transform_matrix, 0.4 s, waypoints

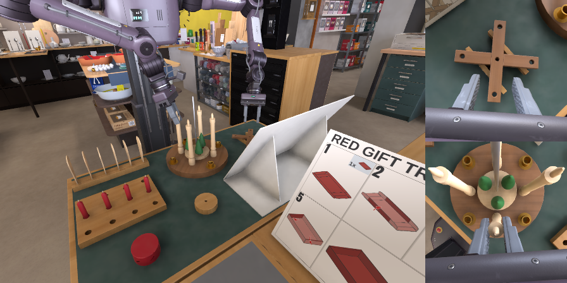R 356 -21 172, 22 24 -94, 76 -65 2, 18. L 383 334 84, 36 -36 -86, -71 -71 0, 46. Base. Camera 1029 -287 483, -73 46 -50, 54 84 -3
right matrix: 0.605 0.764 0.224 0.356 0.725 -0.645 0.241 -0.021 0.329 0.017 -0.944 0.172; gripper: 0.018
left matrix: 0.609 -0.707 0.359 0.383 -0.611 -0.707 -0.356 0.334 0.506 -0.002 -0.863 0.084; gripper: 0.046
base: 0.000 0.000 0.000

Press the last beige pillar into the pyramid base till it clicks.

right matrix: 0.605 0.764 0.224 0.357 0.725 -0.645 0.242 -0.019 0.329 0.016 -0.944 0.173; gripper: 0.036
left matrix: 0.610 -0.707 0.359 0.383 -0.610 -0.707 -0.357 0.334 0.506 -0.002 -0.863 0.083
